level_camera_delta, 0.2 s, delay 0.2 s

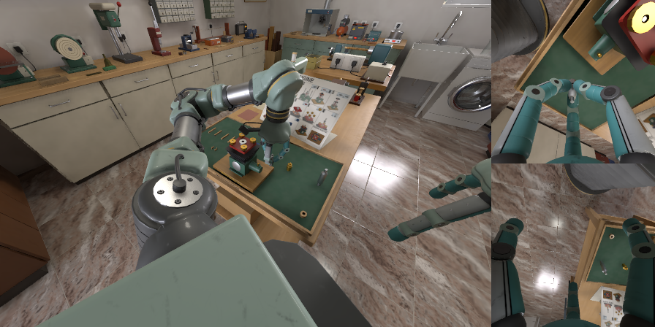R 308 245 101, 0 100 0, -52 0 85, 142, tips 0 -82 147, 71 41 147, -71 41 147. L 83 372 399, 0 100 0, -56 0 83, 7, tips 0 9 146, 10 -6 146, -12 -7 146. Base. Head 59 45. Camera 538, 0 70 71, 100 0 0

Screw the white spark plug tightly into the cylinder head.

R500500500 L462467539499428500493t500494497i493503496m508505496
